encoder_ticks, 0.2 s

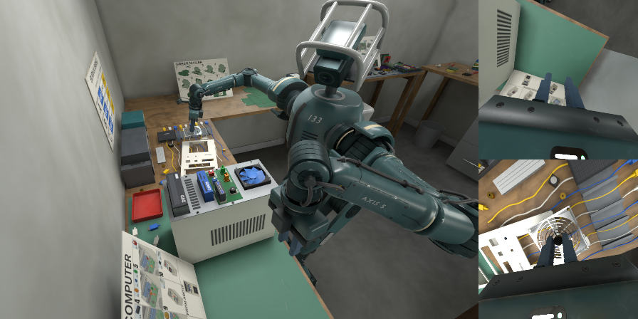R joints 82 85 -86 97 -98 75 30, 435 -505 122, 20 -7 -98, -28 -96 1, 17. L joints 126 71 -101 99 106 -110 39, 400 390 326, 0 0 -100, -14 99 0, 27. Torso joints 341. Base. Camera 607 616 759, -30 -74 -60, -93 36 2
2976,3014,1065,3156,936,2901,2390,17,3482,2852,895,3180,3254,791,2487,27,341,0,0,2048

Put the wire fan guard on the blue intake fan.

2989,3004,1091,3257,925,2955,2497,9,3482,2852,895,3180,3254,791,2487,27,341,0,0,2048
